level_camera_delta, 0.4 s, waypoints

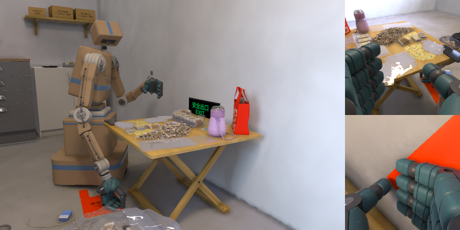R -324 866 1460, 37 92 -14, -86 40 33, 8, tips 0 -35 180, 43 0 176, 14 0 176, -14 0 176, -43 0 176. L -151 222 1984, 10 24 -96, -99 0 -11, 75, tips 0 52 180, 43 -49 184, 14 -49 184, -14 -49 184, -43 -49 184. Camera 883, 0 20 98, 100 -1 0

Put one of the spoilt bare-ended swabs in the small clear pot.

R495501492499499500501t500500500i500500500m500500500r500500500l500500500 L500500500500500500500t500500500i500500499m500500500r500500500l500500500
